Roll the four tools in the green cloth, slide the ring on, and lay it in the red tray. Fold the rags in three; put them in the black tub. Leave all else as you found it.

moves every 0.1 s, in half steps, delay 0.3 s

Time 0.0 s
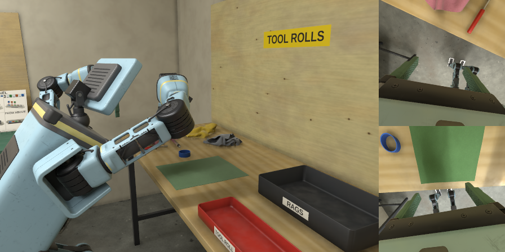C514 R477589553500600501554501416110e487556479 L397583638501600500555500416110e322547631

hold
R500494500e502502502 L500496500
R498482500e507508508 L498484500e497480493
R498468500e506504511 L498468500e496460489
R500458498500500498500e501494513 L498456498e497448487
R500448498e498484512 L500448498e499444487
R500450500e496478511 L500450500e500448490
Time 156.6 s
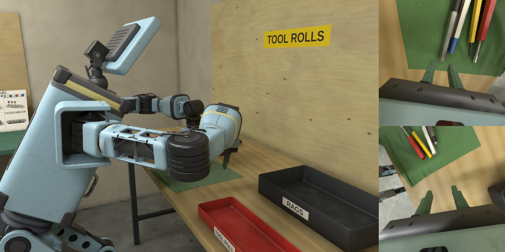C514 R519608502486593534597505525047e496565413 L502620575500600500407500464030e444569626

R491508484513474495500
R494504489511476494500
R495504495509482496500
R498502498505490497500 L500500500
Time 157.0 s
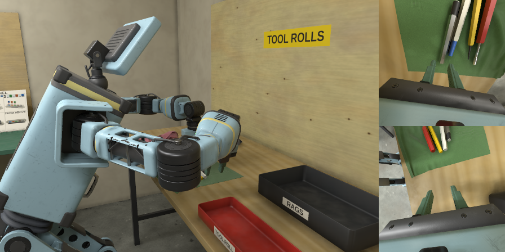C514 R517610498483590541589497545044e491566407 L502621575500600500407500464030e444570625

Re500492500
hold
hold
L500506500
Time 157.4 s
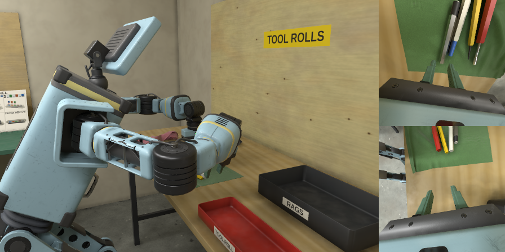C514 R516610497481588543585493552044e490566406 L502621575500600500407500464030e444570625

L500512500500500500497
L500520500
L500524498
L498528498
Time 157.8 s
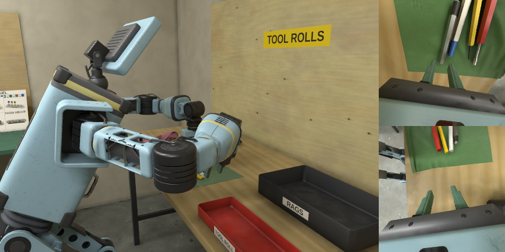C514 R516610497481588543585493552044e490566406 L502622575500600500407500464027e444570625

L498528500
L500522500
L500514500
L500508500
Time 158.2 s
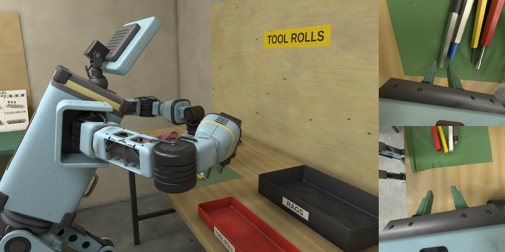C514 R516610497481588543585493552044e490566406 L502628574500600500407500464027e444573625

hold
hold
hold
L500500500500500500473
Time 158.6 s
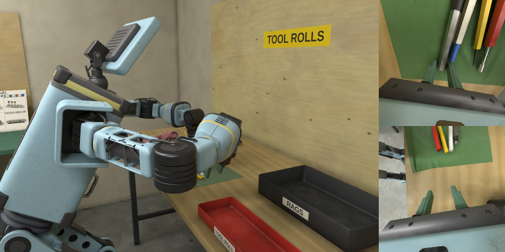C514 R516610497481588543585493552044e490566406 L502629574500600500407500464027e444574625

hold
hold
hold
hold
hold
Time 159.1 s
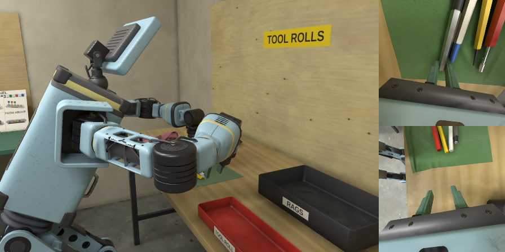C514 R516610497481588543585493552044e490566406 L502629574500600500407500464017e444574625

L500494500
L500486500
L500478498
L498474498e504480501
L498474498
L498478500500498502500
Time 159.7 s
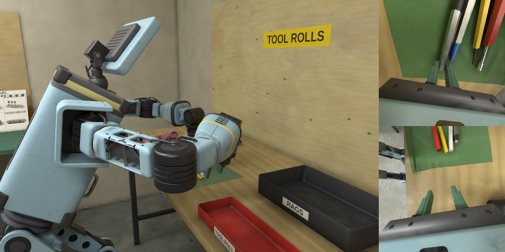C514 R516610497481588543585493552044e490566406 L502627574500600500407500464017e444573625

L497484495
L494490491500496500500
L489492483500494500500
L484492478500494500500
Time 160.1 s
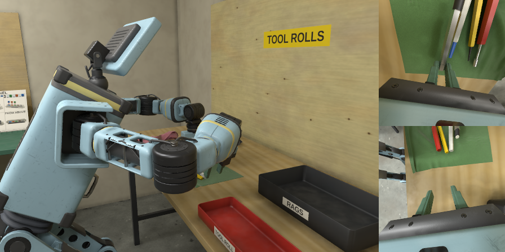C514 R516610497481588543585493552044e490566406 L502622574499600500407499463017e445570625

L481492474500494500500
L479494473500492500500
L481496474500490500500
L483498474500492500500
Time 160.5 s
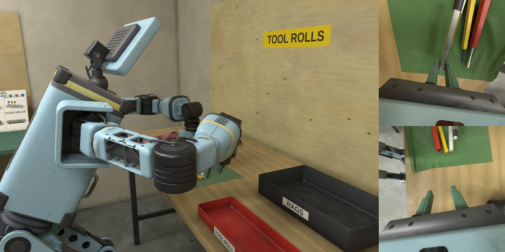C514 R516610497481588543585493552044e490566406 L499621569500600500409500459017e445570624

L483500476500492500500
L484504476500492500500
L484508476500492502500
L484510478502492502500
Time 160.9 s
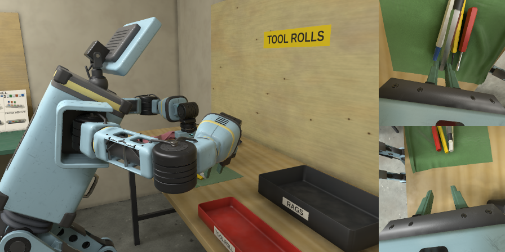C514 R516610497481588543585493552044e490566406 L494620563500600500412500453017e446570623

L486510481502492500500
L488510481502492500500
L491508486502494502500
L493506492502494502500
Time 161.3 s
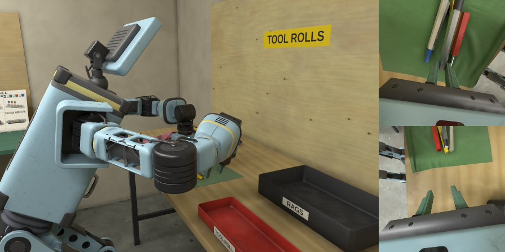C514 R516610497481588543585493552044e490566406 L491622559499600501415500448017e447572621

L496504497
hold
hold
hold
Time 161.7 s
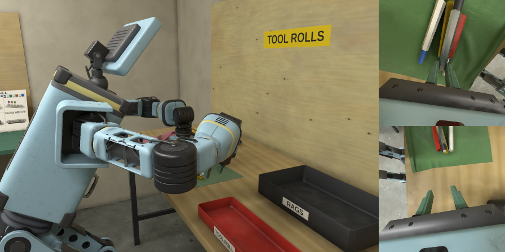C514 R516610497481588543585493552044e490566406 L490624557498600502417500444017e448573619

L500502500
L498506500e502494498
L498508500
L498506500
L500504500
L500502500
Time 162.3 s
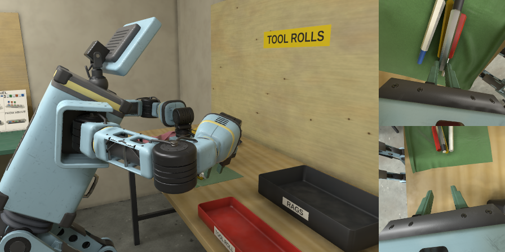C514 R516610497481588543585493552044e490566406 L490625557498600503417500444017e448572619

hold
hold
hold
L500502500
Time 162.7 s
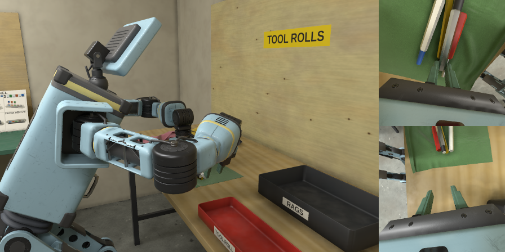C514 R516610497481588543585493552044e490566406 L489625557498600502417500444017e448572620

hold
L500504500
hold
L500502500
L500502500
L500504500
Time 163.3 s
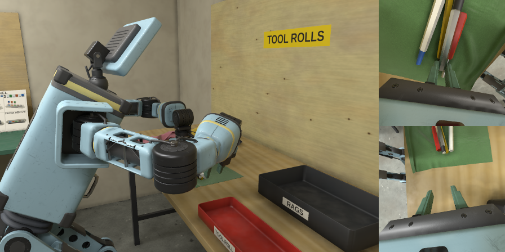C514 R516610497481588543585493552044e490566406 L489626557498600502417500444017e448573620

hold
L500502500
L500502500
L500504500
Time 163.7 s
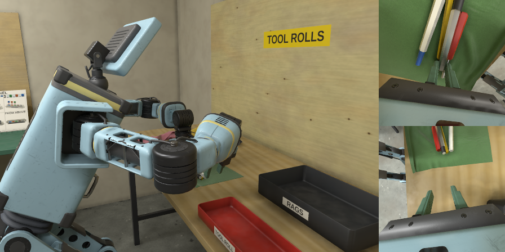C514 R516610497481588543585493552044e490566406 L489627557498600502417500444017e448573620

L500504500
hold
L500502500
hold
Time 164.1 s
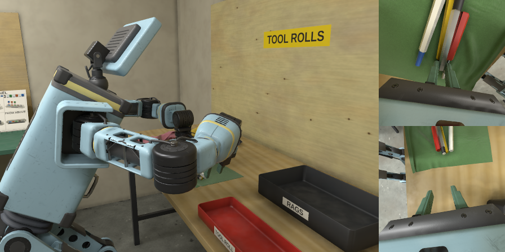C514 R516610497481588543585493552044e490566406 L490627557498600502417500444017e448574619

hold
hold
hold
hold
hold
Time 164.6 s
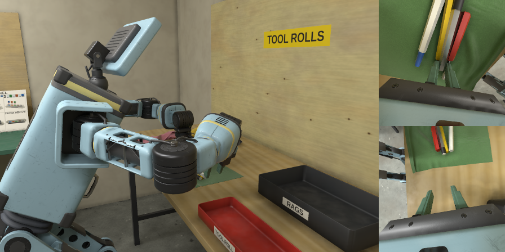C514 R516610497481588543585493552044e490566406 L490628557498600502417500444017e448574619

hold
hold
L500500500502500500510
L500500500502500500506
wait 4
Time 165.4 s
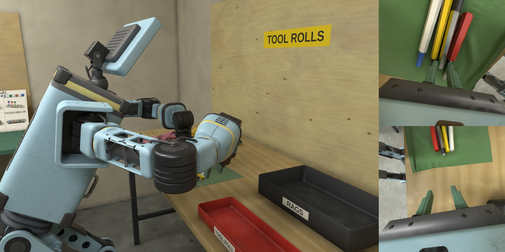C514 R516610497481588543585493552044e490566406 L489627557498600503417500444023e448573619

L500494500498502500500
L500484500496502497500
L500474500
L500470500498500498500
L500474502
L502482502498502500500
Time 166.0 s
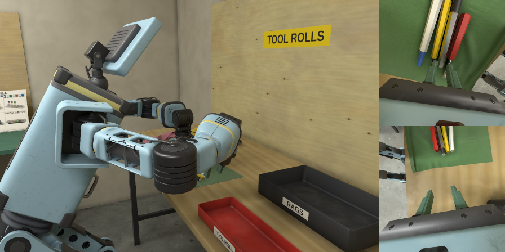C514 R516610497481588543585493552044e490566406 L489624557499600502416500445023e447572620

L507490506498504500500
L512496511500506500500
L519500516500510500500
L525500519500512500503
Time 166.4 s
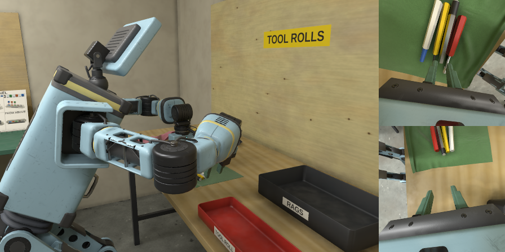C514 R516610497481588543585493552044e490566406 L490620558500600501416500446023e447570621

L530500523500514500500
L530500523500514500500
L527502520500514500500
L521502517500512498500
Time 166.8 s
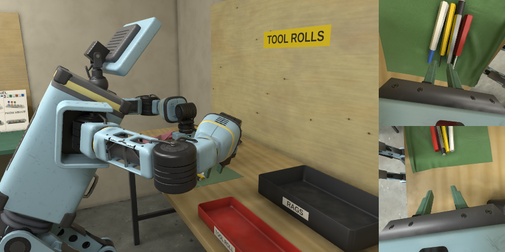C514 R516610497481588543585493552044e490566406 L495620562500600501411500454026e447570621

L514508511500508498500
L509514506500506500500
L505516503500504500500
L504514503500504500500
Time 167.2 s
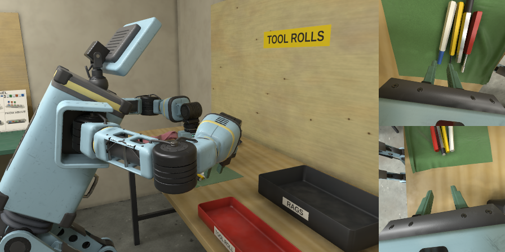C514 R516610497481588543585493552044e490566406 L500621565500600501408500462026e447570621

L502508502
hold
hold
L494500499500496500497
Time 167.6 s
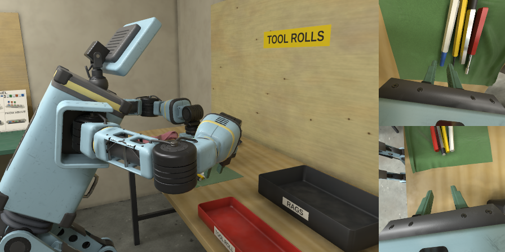C514 R516610497481588543585493552044e490566406 L501624566500600500407500464026e447572621

L490502498500490500500
L482502498500488500500
L476500497500488500497e494494511
L474500497500488500500
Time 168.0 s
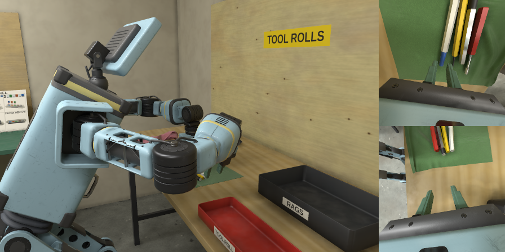C514 R516610497481588543585493552044e490566406 L499624566500600501408500460023e447572621

L474500497500488500500
L478502496500490500500
L484504497500492500500
L492508498
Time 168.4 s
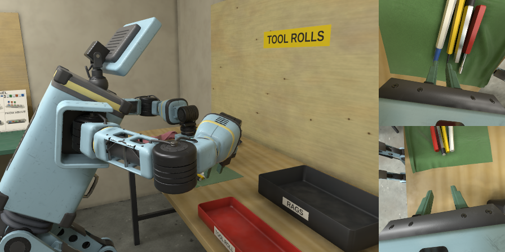C514 R516610497481588543585493552044e490566406 L494624565500600501412500453020e445571624

L496514499500498500497
L498520500
L498522500
L500518500
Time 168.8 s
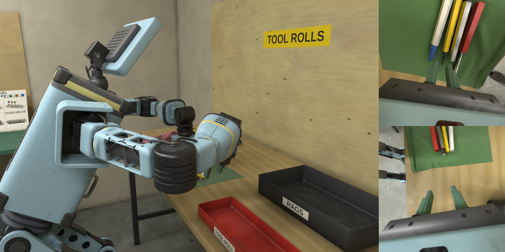C514 R516610497481588543585493552044e490566406 L492626564500600501414501449017e444573625

L500514500
L500508500
hold
hold
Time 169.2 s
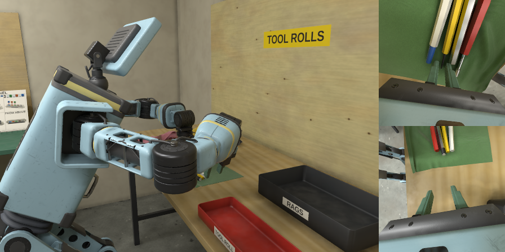C514 R516610497481588543585493552044e490566406 L492630565500600501414501449017e444575625

L500500500500500502483
hold
L500500500500500500500
hold
hold
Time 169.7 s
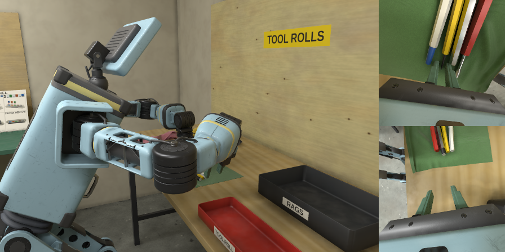C514 R516610497481588543585493552044e490566406 L492630565500600501414500449008e444575624

hold
L500494500
L500490500
L500484500
L500480500
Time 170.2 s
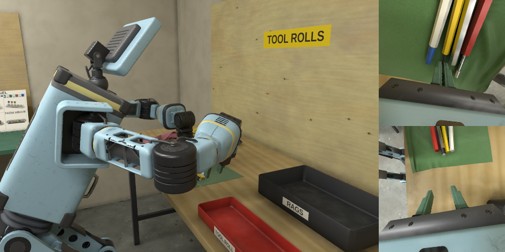C514 R516610497481588543585493552044e490566406 L492630565500600501414500449003e444575624

L500480498
L500484498
L496490497
L495496495
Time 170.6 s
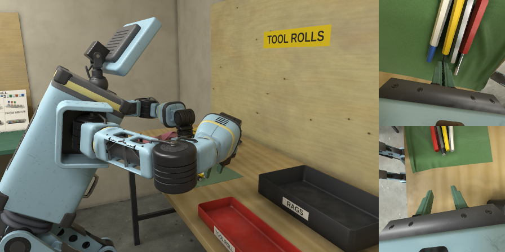C514 R516610497481588543585493552044e490566406 L492626564500600501414500449003e444573625

L491498492500498500500
L488498491
L486498491500498500500
L486500491500496500500
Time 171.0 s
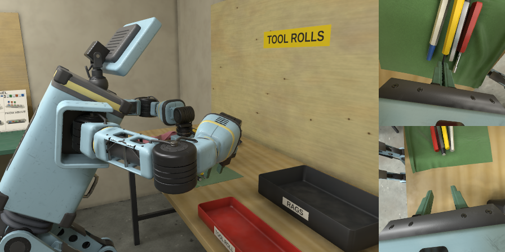C514 R516610497481588543585493552044e490566406 L491624564500600501414500449003e445573624

L489500492
L493500494500498500500
hold
L498500498
